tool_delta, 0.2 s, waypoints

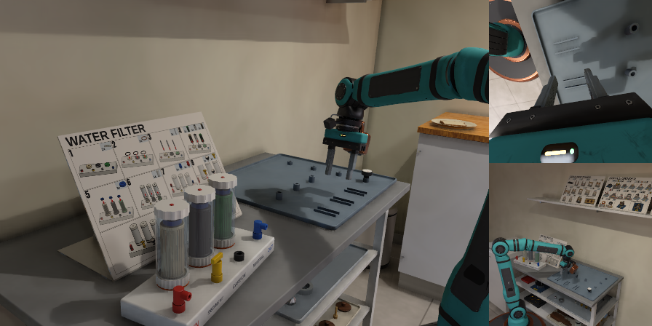R 280 355 1136, -13 98 -18, -81 0 59, 52. Camera 461, 1 28 96, 100 -4 0

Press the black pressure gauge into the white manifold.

R453502494488500555500
